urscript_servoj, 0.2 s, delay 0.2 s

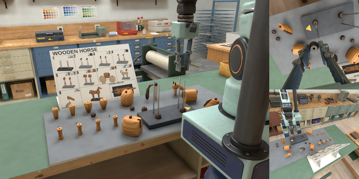R joints 25 10 18 119 -4 51 -5, 418 -61 224, 1 -1 -100, 0 100 -1, 27. Torso joints 429. Base. Camera -340 495 479, 85 -37 -37, -41 -91 -2
servoj([0.4426, 0.1761, 0.3154, 2.0689, -0.0749, 0.8950, -0.0879])
rq_move(205)
set_torso([0.429])
set_base([0.000, 0.000, 0.0000])

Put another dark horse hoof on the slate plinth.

servoj([0.4212, 0.1445, 0.3304, 2.1232, -0.0603, 0.8793, -0.0600])
rq_move(218)
